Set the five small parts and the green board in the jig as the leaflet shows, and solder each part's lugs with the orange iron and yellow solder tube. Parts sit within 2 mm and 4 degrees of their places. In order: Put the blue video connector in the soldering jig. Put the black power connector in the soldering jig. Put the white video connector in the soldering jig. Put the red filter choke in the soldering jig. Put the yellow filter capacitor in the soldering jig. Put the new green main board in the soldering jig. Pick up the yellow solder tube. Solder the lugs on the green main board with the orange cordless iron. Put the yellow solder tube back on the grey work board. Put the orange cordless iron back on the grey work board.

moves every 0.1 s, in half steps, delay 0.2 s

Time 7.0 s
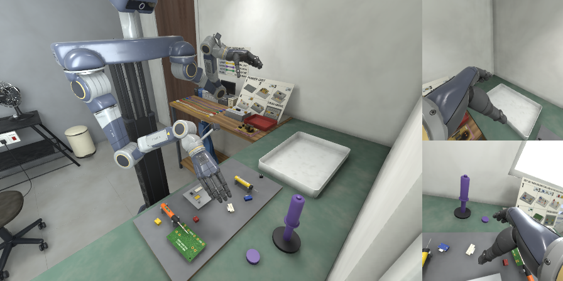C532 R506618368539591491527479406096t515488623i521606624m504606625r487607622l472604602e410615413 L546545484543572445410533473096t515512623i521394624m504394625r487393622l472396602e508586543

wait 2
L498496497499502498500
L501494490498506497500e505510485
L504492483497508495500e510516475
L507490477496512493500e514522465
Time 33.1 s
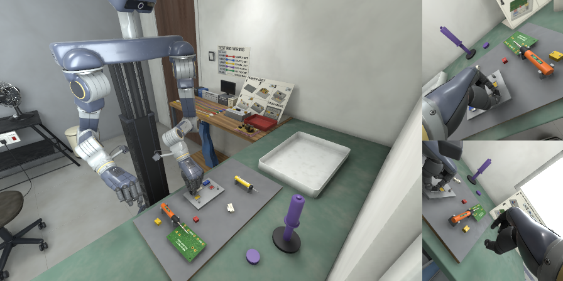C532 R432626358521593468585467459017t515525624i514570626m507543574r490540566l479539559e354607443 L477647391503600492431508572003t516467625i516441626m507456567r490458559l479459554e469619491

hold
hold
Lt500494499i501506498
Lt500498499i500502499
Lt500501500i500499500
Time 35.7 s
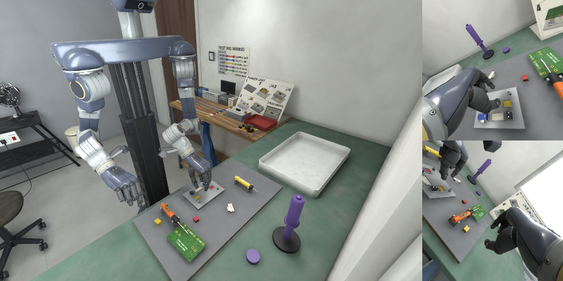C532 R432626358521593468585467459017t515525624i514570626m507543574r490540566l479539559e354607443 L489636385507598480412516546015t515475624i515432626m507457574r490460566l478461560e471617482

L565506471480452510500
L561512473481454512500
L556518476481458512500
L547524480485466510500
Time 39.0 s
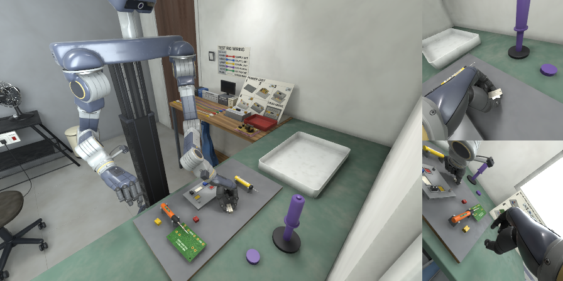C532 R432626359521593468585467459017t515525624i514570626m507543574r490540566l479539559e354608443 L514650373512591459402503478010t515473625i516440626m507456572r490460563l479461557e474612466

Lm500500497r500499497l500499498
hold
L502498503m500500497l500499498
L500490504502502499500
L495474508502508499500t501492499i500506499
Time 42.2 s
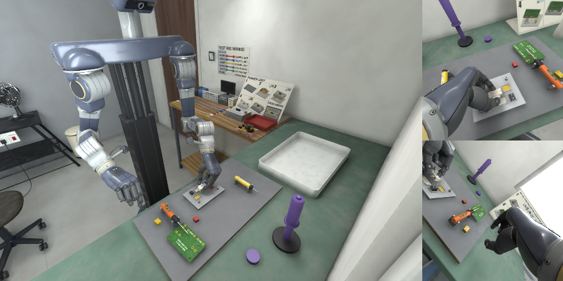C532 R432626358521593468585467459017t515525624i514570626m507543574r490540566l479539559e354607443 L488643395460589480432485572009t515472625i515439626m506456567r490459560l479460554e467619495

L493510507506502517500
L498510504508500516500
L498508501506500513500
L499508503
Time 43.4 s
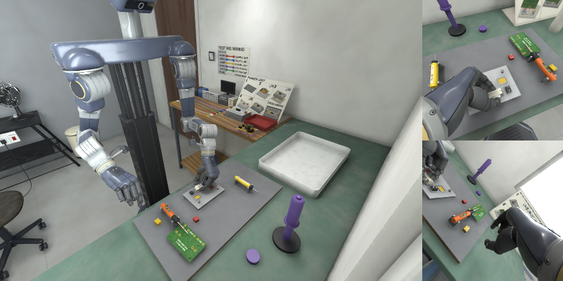C532 R432626358521593468585467459017t515525624i514570626m507543574r490540566l479539559e354607443 L484646397449585485436474572009t516472625i515439626m506456567r490459560l479460554e467619495

L496500505494500487500t499493498m500500501
L495500503495500489500
L495500503497500492500
L498500504498500497500
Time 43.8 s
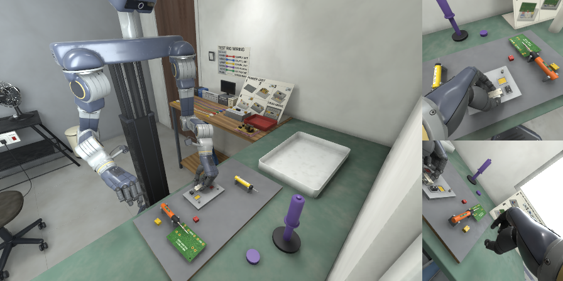C532 R432626359521593468585467459017t515525624i514570626m507543574r490540566l479539559e354608443 L484647398457588481434483573009t516472625i515439626m506456567r490459560l479460554e465619499

hold
hold
Lt499497499i500504499
Lt500501500i500501500
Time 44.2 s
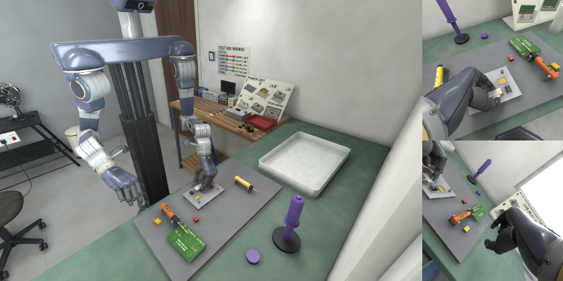C532 R432626358521593468585467459017t515525624i514570626m507543574r490540566l479539559e354608443 L484647398460589480433487573009t515472625i515439626m506456568r490459560l479460554e465619500

Lt500502500i500499500
Lt500503500i500497500
Lt500504500i500496500
Lt500505500i499491500m500500501r500500501l500500501
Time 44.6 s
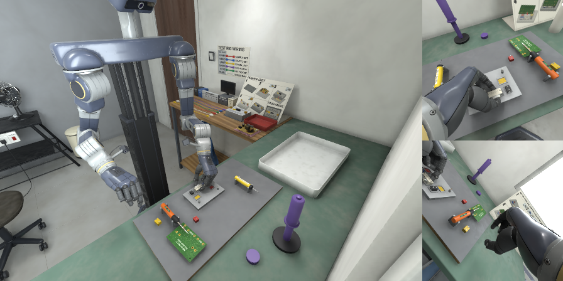C532 R432626358521593468585467459017t515525624i514570626m507543574r490540566l479539559e354608443 L484647398460589480433487573011t515473625i515438626m506456568r490459560l479460554e465619500

Lt500502500i499491500m500501503r500501503l500500502
Li499491499m500501504r500501504l500500503
L500500500t500499500i499492500r500501503l500500502
Lm500500502r500500502l500500502
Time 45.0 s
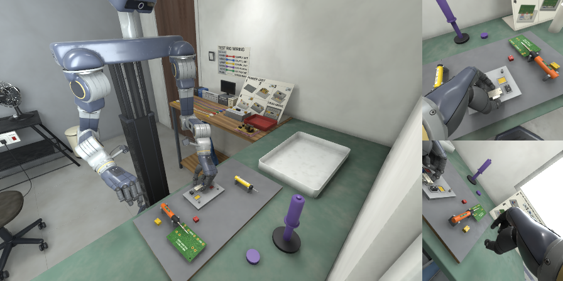C532 R432625359521593468585467459017t515525624i514570626m507543574r490540566l479539559e354608443 L484647398460589480433487573017t515477625i515433625m507457570r490459562l479460556e465619500

Lt500499500m500499502r500500502
hold
L500498500l500501501
L500492500
L501484497i500498500
L498472489499500498500i500503500
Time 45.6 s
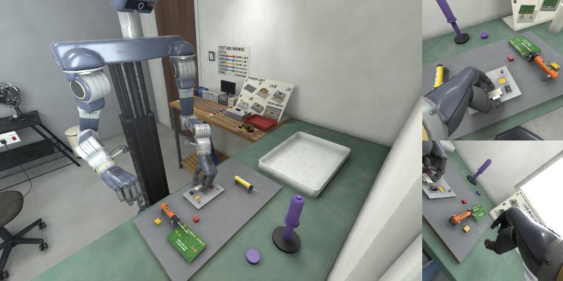C532 R432625359521593468585467459017t515525624i514570626m507543574r490540566l479539559e354608443 L484647398460589480433487573018t515476625i515429625m507456574r490460566l479460558e465619500

L497464473498502497500i500504500l501500501
L496460453495502496500
L497468431491502494500t500498500
L497480412490502492500t500493499i501505499m500500499r500500498l500500499
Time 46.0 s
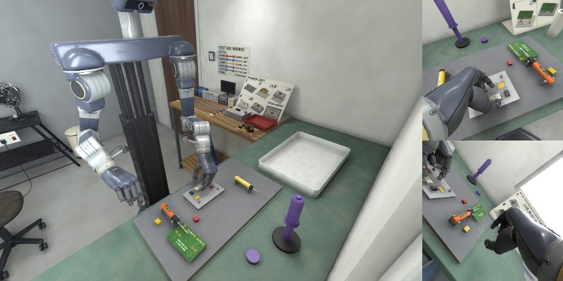C532 R432625359521593468585467459017t515525624i514570626m507543574r490540566l479539559e354608443 L484642395461590479434488574018t515476625i515428625m507456574r490460566l479461559e467619496

L497492405492504491500t499499500i500501500m500500501r499500500l499500500
L493506407492504491500i500501500l500501500
L495516421490502492500t500503500r500500501l500500501
L496522441491502494500
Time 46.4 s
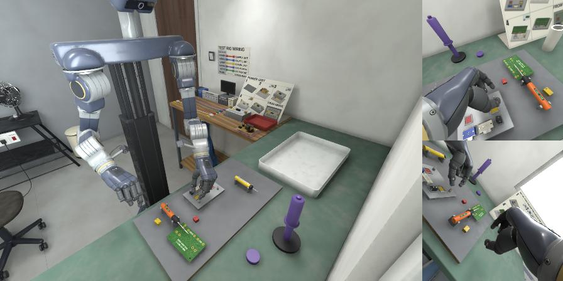C532 R432626358521593468585467459017t515525624i514570626m507543574r490540566l479539559e354608443 L483637376465591475435496576012t515472624i515432625m507456573r490460565l479461559e473617482

L498522463
L499516484496500498500
L500510496
hold
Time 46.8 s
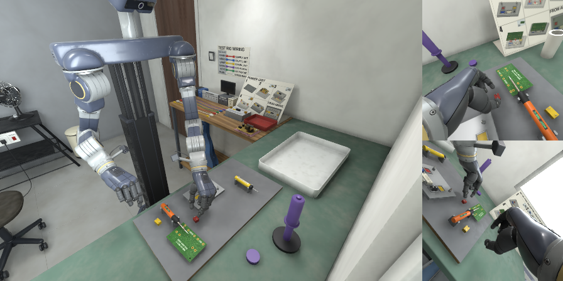C532 R432626358521593468585467459017t515525624i514570626m507543574r490540566l479539559e354607443 L483641362469591472436502577016t515475624i515431625m507456575r490460566l479461560e475615473

hold
hold
L499504503
L500510504
L500516504
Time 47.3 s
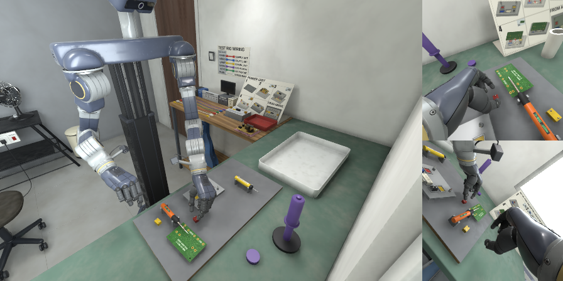C532 R432626358521593468585467459017t515525624i514570626m507543574r490540566l479539559e354607443 L483643361470591471436503577016t515475624i515431625m507456575r490460566l479461560e475615473

L500520504
L500522504
L499522506
L499516503
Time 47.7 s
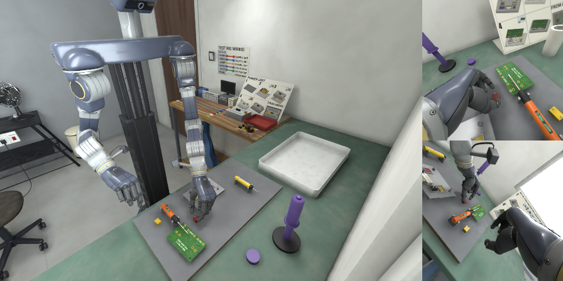C532 R432626358521593468585467459017t515525624i514570626m507543574r490540566l479539559e354607443 L483646361470591471436503577016t515475624i515431625m507456575r490460566l479461560e475615474

L498508501
hold
L501500502
Lt500496500i500504500
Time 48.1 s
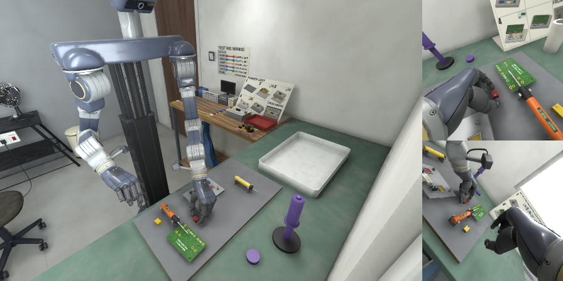C532 R432626358521593468585467459017t515525624i514570626m507543574r490540566l479539559e354607443 L483650361469591471436503577016t515475624i515431625m507456575r490460566l479461560e475615475

Lt500495500i500505500
Li500505500
Lt499495500i500505500
Lt500496500i501505500
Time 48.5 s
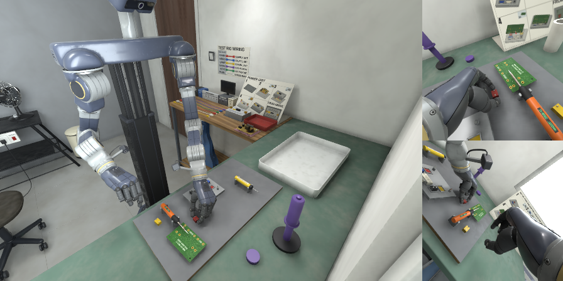C532 R432626358521593468585467459017t515525624i514570626m507543574r490540566l479539559e354607443 L483650361470591471436503577011t515471624i515435625m507456575r490460566l479461560e475615475

Lt500496500i501505500
Lt500499500i500501500
Lt500495498i500505498m500500498r500500499l500500498
Lt500494498i500506498m500500497r500500497l501500497
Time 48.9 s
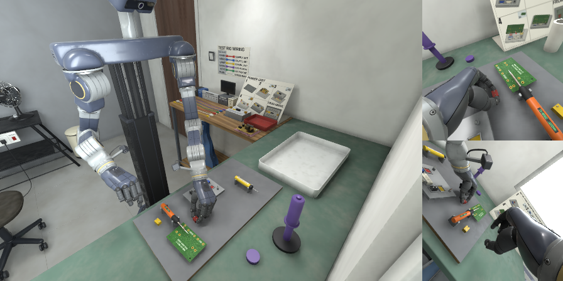C532 R432626358521593468585467459017t515525624i514570626m507543574r490540566l479539559e354607443 L483650361470591471436503577006t515469625i516439626m507456575r490460566l479461560e475615475

Lt500493498i501507498
Li501506499m500500497r500500497l501500497
Lt501495499i501505499m500500497r500500497
Lm500500497r500499498l500499498
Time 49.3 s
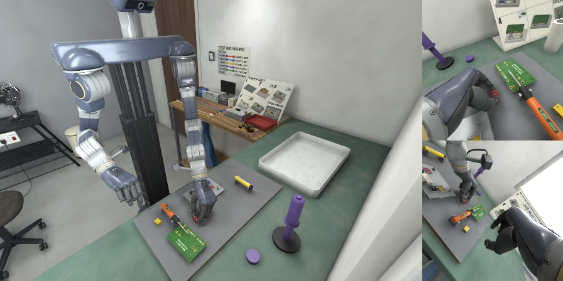C532 R432626358521593468585467459017t515525624i514570626m507543574r490540566l479539559e354607443 L483650361470591471436503577005t515468624i515439625m507456572r490460563l479461557e475615475

L499498503m500500497
L499492503499498498500r500499499
L500486504
L501476509498492494500
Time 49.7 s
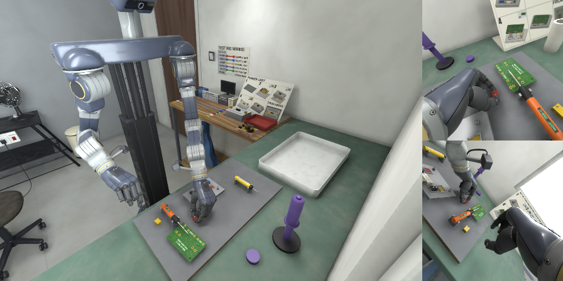C532 R432626358521593468585467459017t515525624i514570626m507543574r490540566l479539559e354607443 L483650361470591471436503577006t515469624i516439626m507456568r490459561l479460555e475615475

L502468515500484488500
L501464523501476487500
L503462531500468488500
L508466540499458491500
